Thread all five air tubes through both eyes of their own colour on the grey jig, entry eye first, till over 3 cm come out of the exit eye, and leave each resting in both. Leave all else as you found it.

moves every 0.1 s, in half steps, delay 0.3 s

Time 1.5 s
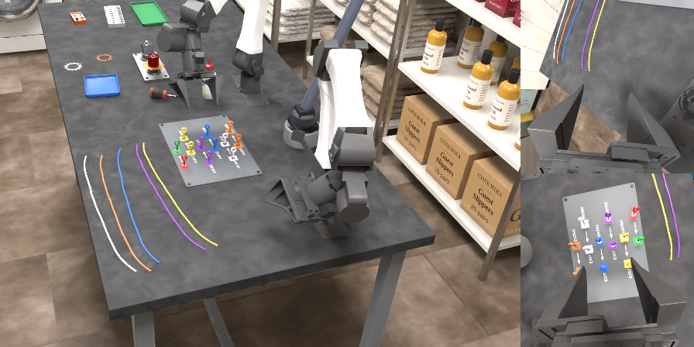C537 R472716602519586453407500462075 L518714505438578513569545557075

hold
R497502501500492504500
R494502499498478513500
R488504496497464519500
R482504495494456524500
R479506494493450528500
R476508490493446530500
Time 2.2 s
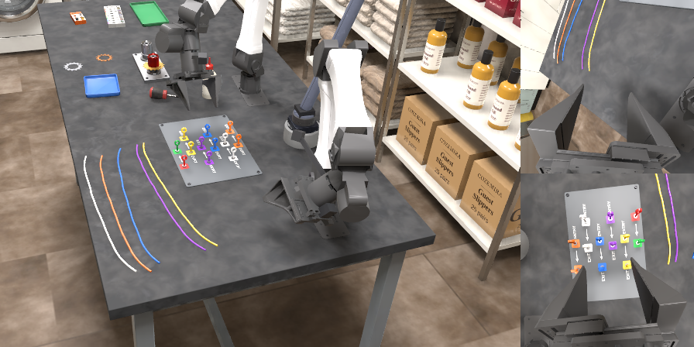C537 R471717602519587454412495453075 L518714505438578514569545557075

R474510485492438532500
R470512480492434534500
R466514478492430534500
R464514477492426534500
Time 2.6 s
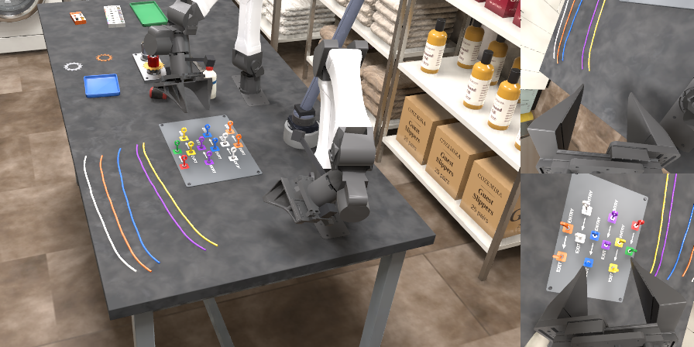C537 R467718600518588457436477427075 L518714505438578514569545557075

R464514477492424537500
R464514477492424537500
R463514476492422537500
R462516478492420534500
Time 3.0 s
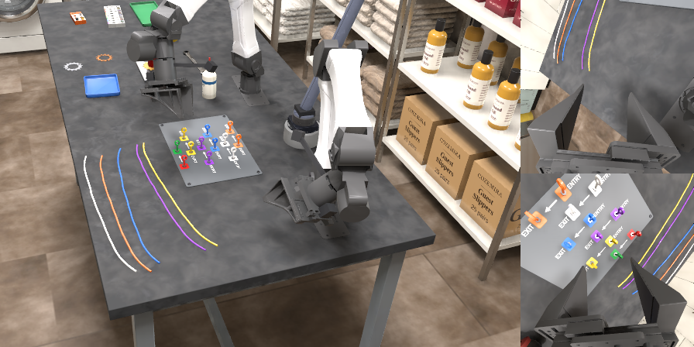C537 R460720595517590460492461408075 L518714505438578514569545557075

R464518479492420534500
R464516479492420534491
R464516477494420533500
R464516479494420533483
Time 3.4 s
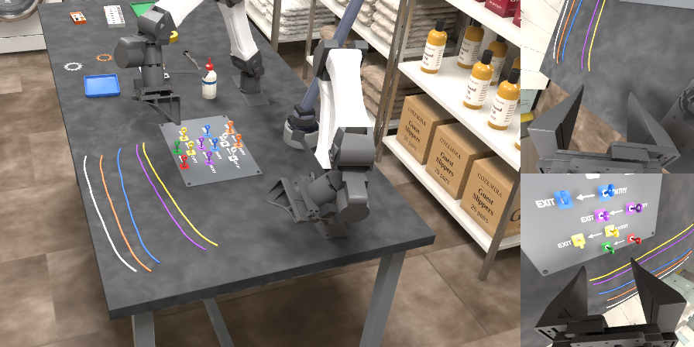C537 R453722591516592463542460419075 L518714505438578514569545557075

R465520480493424530500
R468524479494426529488
R469528477495430527500
R471526478495434527492
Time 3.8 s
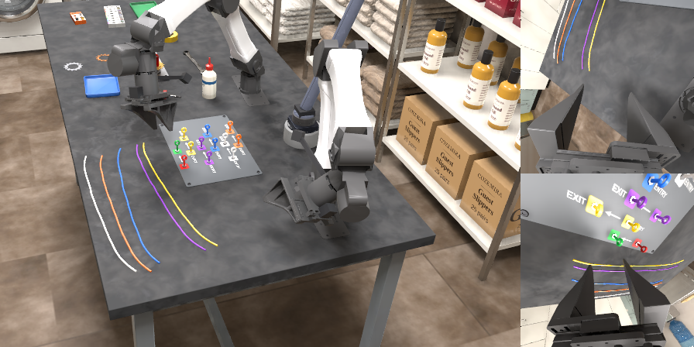C537 R446725587514593466585472456051 L518714505438578514569545557075

R477522484494438524500
R483520489496442521497
R488514494497450519500
R491506495498458517500
